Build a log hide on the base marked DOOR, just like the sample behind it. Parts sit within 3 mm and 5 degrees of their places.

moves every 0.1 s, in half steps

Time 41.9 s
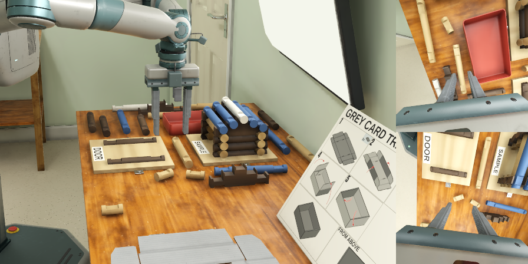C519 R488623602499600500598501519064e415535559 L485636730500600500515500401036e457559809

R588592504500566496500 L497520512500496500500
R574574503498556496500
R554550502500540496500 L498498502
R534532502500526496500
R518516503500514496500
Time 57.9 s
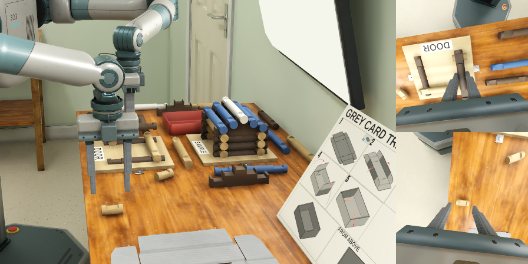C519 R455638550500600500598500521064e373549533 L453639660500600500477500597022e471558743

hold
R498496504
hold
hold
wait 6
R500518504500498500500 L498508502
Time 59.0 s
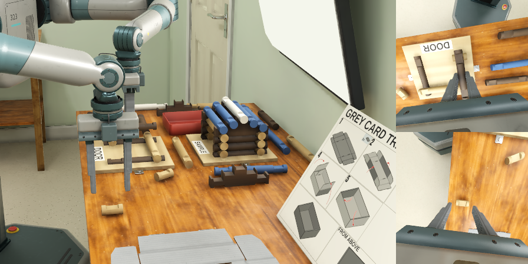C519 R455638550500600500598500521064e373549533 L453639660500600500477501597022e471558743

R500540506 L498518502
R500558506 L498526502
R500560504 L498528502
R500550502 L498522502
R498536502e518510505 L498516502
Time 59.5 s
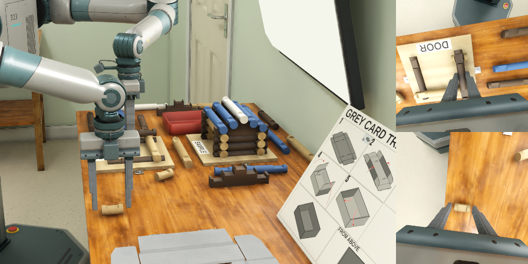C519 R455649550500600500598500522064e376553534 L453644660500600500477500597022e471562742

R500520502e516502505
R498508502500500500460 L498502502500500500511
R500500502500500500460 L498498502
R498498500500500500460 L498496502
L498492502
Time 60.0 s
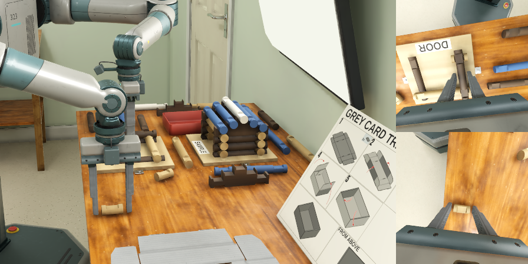C519 R455651550500600500598500522064e377553534 L453645660500600500477500597033e471563742

R498496500 L498490502
R498496500498500500460 L498484502
R498494502498500500490 L498476502
R498484504500500500490 L500462506500496500500
R497472510500504500490 L501452514500488500506
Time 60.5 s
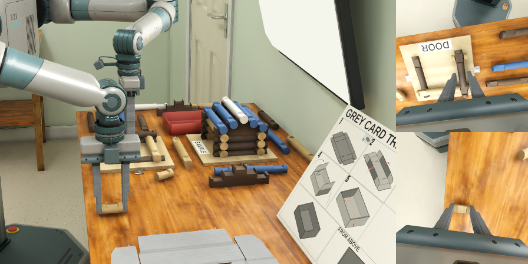C519 R455650550500600500598500522047e377553534 L453640661500600500476500597034e471560743

R494466534500520498500 L502458532500470500500
R493468567500540500500 L505470550500450500500
R489472603500562500500 L507486570500432500500
R487476627500578500500e537480515 L510496582500418500500e501492576
R484478641500586500500e545478519 L510502590500412500500
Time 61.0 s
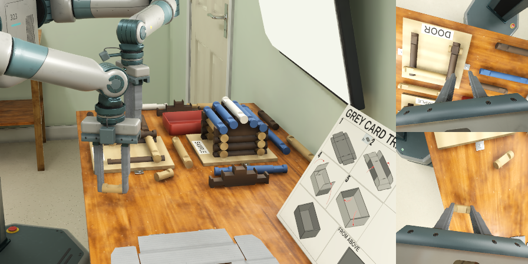C519 R454644568500600499599499484047e379550535 L454636673501600500438501578039e472557753

R482480648502592500500e558476526 L510504591500408500500
R480482650502592502500e568478531 L511504593500408500500
R482482650502594500500e575478537 L511504593500408502500
R482482648502592500500e579478543 L508504590500410502500
R482484646502592500500e584480548 L508506586500414502500
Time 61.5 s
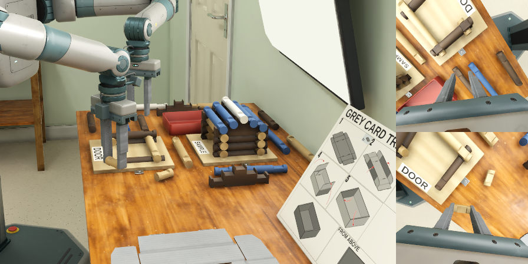C519 R450641599500600499567499426047e392544541 L457637692500600499402501522039e470556773

R483490633502586500500e582482550 L507504576500424500500
R484498617502576500500e580490555 L507504566500436500500
R488506591502560500500 L505502550502450500500
R492510563502542500500 L502500534502466500500
R495510536500526500500 L499498520502480500500
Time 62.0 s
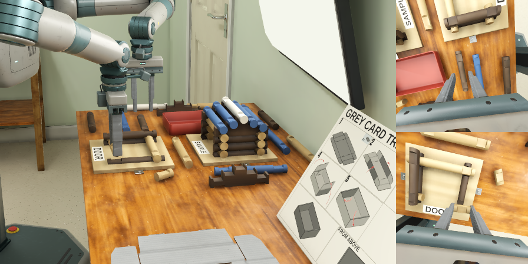C519 R448641620500600500526500403047e407542551 L459638703500600500402500482039e467557786

L499498510
hold
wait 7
R498498498
hold
hold
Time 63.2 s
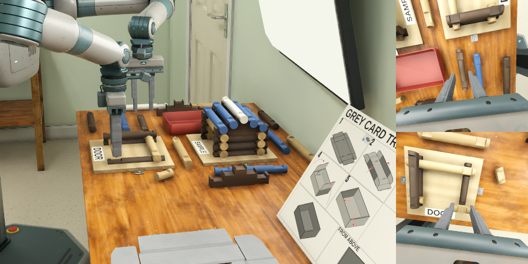C519 R448642621500600500523500403047e409543552 L459638704501600500402501479039e467557787

hold
R500500502 L498502500
R502502502 L498520500
R502506502 L498540500
R502512500 L498556500
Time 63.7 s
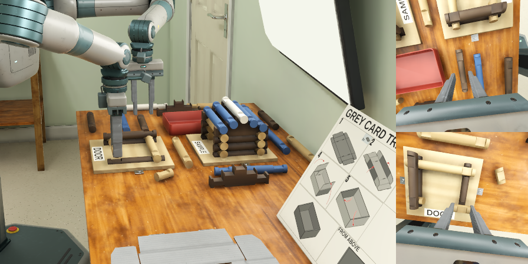C519 R448643621500600500523500403047e409543553 L459642704500600500402501479039e467559787

R500518500 L498560500
R500522500 L498552500
R498522502 L498538500498500500500
R498518502 L498520500
R498514502 L498508502500500500460
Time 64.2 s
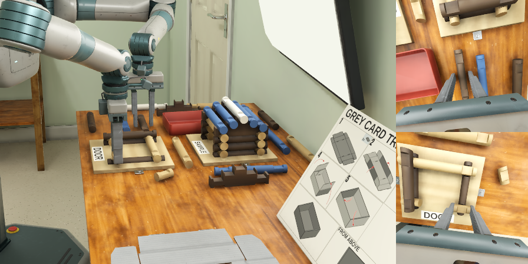C519 R449648621500600499523499403047e411546553 L458651704500600500402500479039e467566787

L498502500500500500500
R500502500500500498511
R498498500
R498496500
R498494502
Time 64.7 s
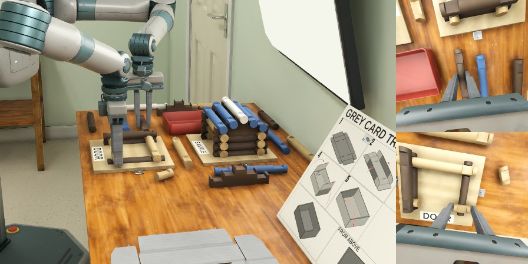C519 R449648620501600499523499403058e410547553 L458651704500600500402500479022e467566786

R498490502 L500496500
R498482502 L500486498
R500472500500502500500 L500472494500496500500
R504458498500504500500e494474500 L496452474498480500500
R509450489500510500506e488470497 L496436448496462498500
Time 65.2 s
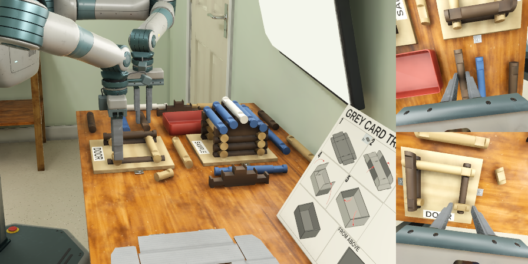C519 R449643620501600500521499402058e410544552 L459646701500600499404500473022e467564785

R528456474500526500500e485476493 L498426414496440498500
R547468455502542500500e485488493 L500428388496426498500
R569478433502562500500 L501442366498416500500
R585482420500574500500 L502462356500414500500e518480356
R592482411500580500500 L504480349500416500500e509492347
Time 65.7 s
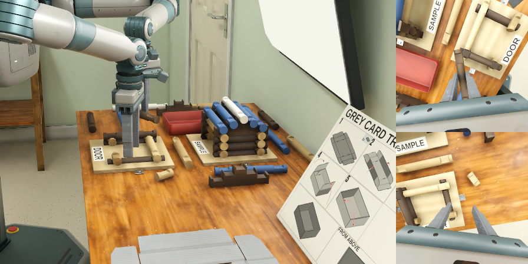C519 R462637608500600500483500401064e406541551 L459634676501600499433500426022e471558763

R596482409500582500500 L504492349500416500500e499494344
R594486411500582500500 L504500349500418500500
R590484415498578498500 L505502347498418502500
R577486428498568498500 L505506349498420500500
R562488442498554498500 L506514357498422500500
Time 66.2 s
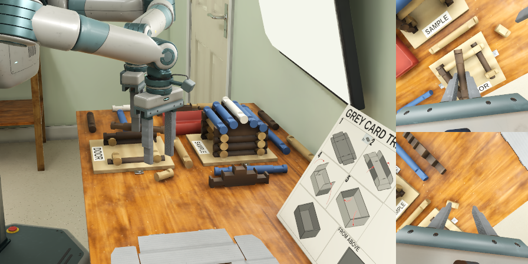C519 R481634590500600501433500426064e408542552 L460635643500600501487501401022e469558730

R543490459498538498500 L505520375498432498500
R528492474498526498500 L505522397498442498500
R515494487 L505518427498458498500e475512430
L505514454498472498500e479510451
L504508478
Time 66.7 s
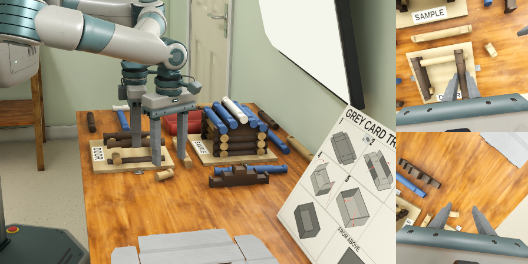C519 R486633585500600500422500437064e410542553 L461638624500600501522501402022e462561709

hold
hold
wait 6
R498498504
hold
hold
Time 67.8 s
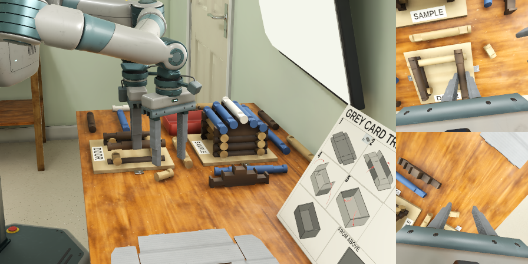C519 R486634585500600500423500437064e410542553 L461639624500600500523500403022e462562708

L498508502
R498496502 L496518502
L496526502
L498526502
L498522502
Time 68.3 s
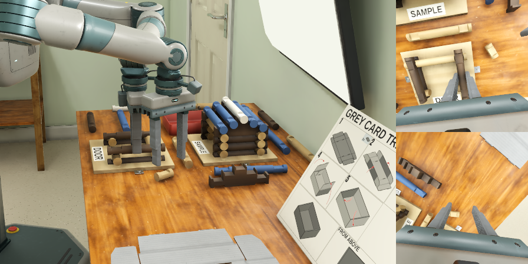C519 R486633585500600500423500437064e410542553 L461643624500600500523500403022e462565708

L498514502
L498506502
L498502502498500500511
L498498502
hold
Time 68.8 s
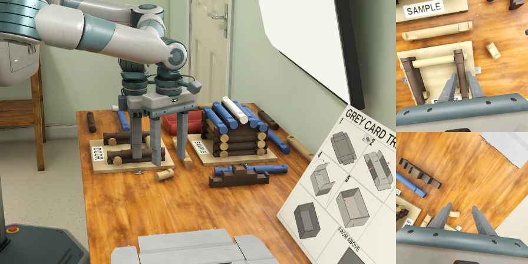C519 R486633585500600500423500437064e410542553 L461645624500600500523500403033e462566709

L498492502
L498490502
L498484502
L500476504
L500464506
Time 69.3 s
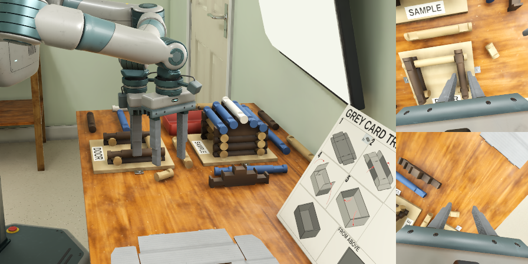C519 R486633585500600500423500437064e410542553 L461643624500600500523500403033e462565709

R498498506 L503454512500502498530
R495502518 L512458527500508500500
R490506535e509504507 L525466548500516500500e517478541
R482512561500498500500e517498517 L541476573500524500500e529482566
R478516580500496500500e523500520 L551482593500530500500e528488586
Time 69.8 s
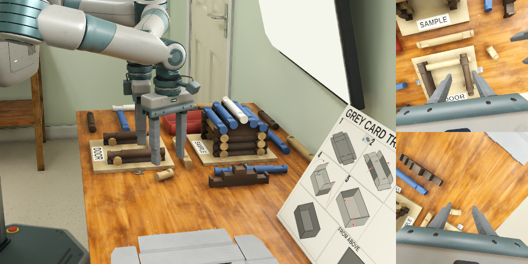C519 R485635590501600500423500437064e411542554 L465635630500600499515499401063e465560716

R477514578 L556490606500534500500e531498600
R482510559 L558494614500536500500e527500604
R488506535 L558500616500536500500e523504605
L558502616502536500500e517502603
L558502616502536500500e513504601
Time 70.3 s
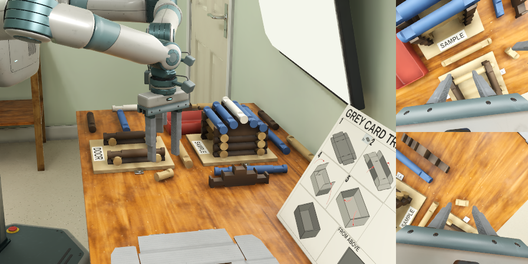C519 R482637601501600500424500435064e414541557 L478635654500600499489499401063e471559739

L558502616502536500500e507502604
L558502618500536500500e503502604
L558502618500536500500
L558500618500536500500
L558500616502536500500
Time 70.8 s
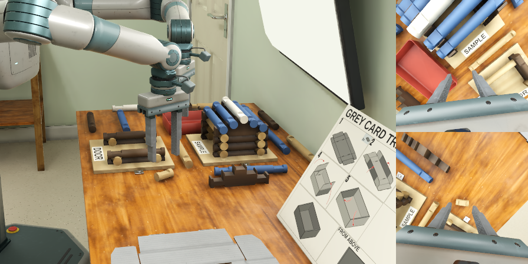C519 R482637601501600500424501435064e414542557 L491635678500600499463499407063e472559762

L558502616502536500500
L558504616502536500500e488506581
L560504618502536500500e483500579
L560504618500538500500
L558504618500538500500
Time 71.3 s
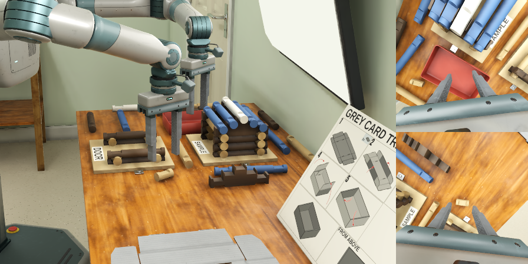C519 R482637601500600500424500435064e414542557 L504637703500600499439499421063e469560780

L558500616500536498500
L558500616502536498500
L558502614502536498500e482502551
L556502608502534500500e483502543
R498498500 L551502599500532500500e486500535
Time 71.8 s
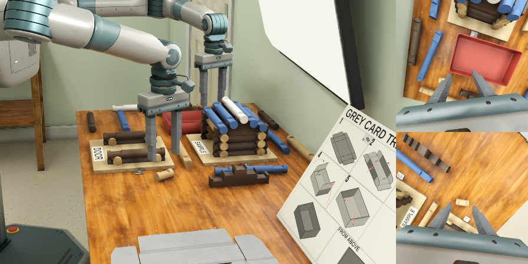C519 R482637602500600500424500435064e414541557 L517637727500600499420500440063e464561794

L542502585500526498500
L533500568500522498500
L521500549502514498500
L514498531502510500500
L507498518
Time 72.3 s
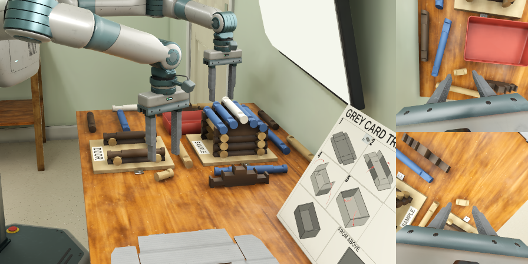C519 R482637602500600500424500435064e414541557 L524638741500600500412500452063e462561799

L503498508
hold
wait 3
L498498498
R498498498
hold
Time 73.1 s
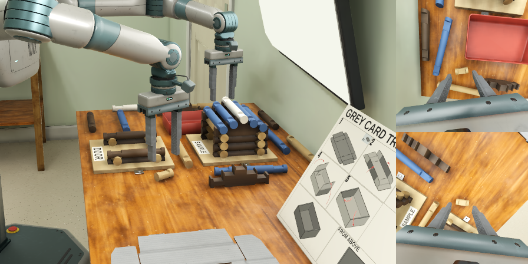C519 R482637602500600500424500435064e414541557 L524638741500600500412500453063e462561799

hold
hold
hold
R500520500500498500500
R500542498
R500560498
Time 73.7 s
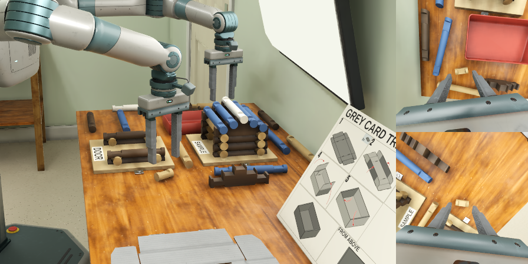C519 R482640601500600500424500435064e415543557 L524638741500600500412500453063e462561799

R500562498
R498552500
R498538500
R498522500
R498508500500500500460
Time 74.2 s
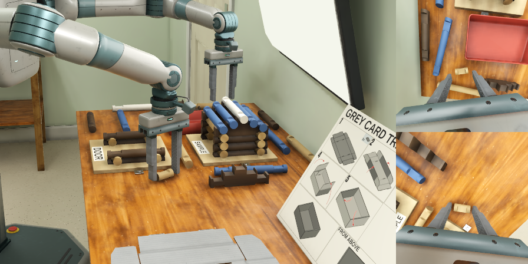C519 R482651601500600500424500435064e416549558 L524638741500600500412500453063e462561799

R498502502500500500460
R498498502500500500460
R498498502500500500490
R498498500500500500490
R498498500500500500490
R496496500
R496484500
